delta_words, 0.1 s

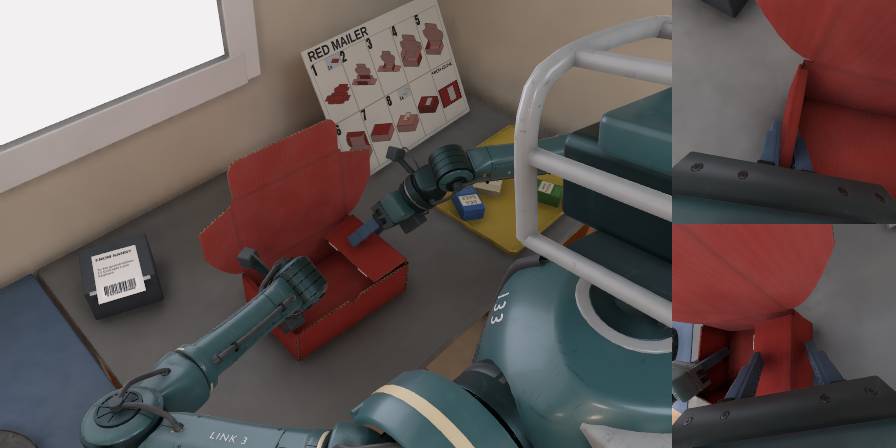R 48 759 762, -64 77 5, 55 41 73, 60. L -125 814 617, -34 87 37, 78 3 63, 11. Base. Camera 836, -1 69 72, 100 1 0

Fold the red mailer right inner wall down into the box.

R left 2 down 8 near 1 tipaway 4 cw 3 tipright 4 close 3 L left 2 down 15 near 2 tipleft 2 close 2 B500500500
